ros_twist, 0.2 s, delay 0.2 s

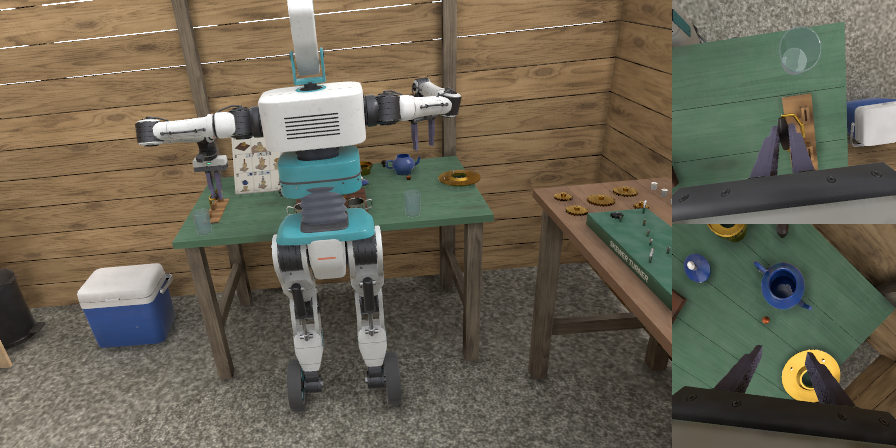R 540 -431 898, 0 0 -100, 50 -86 0, 76. L 314 454 841, 1 2 -100, 0 100 2, 17. Base. Camera -1606 -115 1619, 89 4 -45, 0 -100 -10

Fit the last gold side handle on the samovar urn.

right_twist: {linear: {x: 0.000, y: 0.000, z: 0.000}, angular: {x: 0.00, y: 0.00, z: 0.00}}
right_gripper: {position: 0.076}
left_twist: {linear: {x: 0.026, y: -0.221, z: 0.179}, angular: {x: 0.00, y: 0.00, z: 0.00}}
left_gripper: {position: 0.000}
cmd_vel: {linear: {x: 0.000, y: 0.000}, angular: {z: 0.00}}
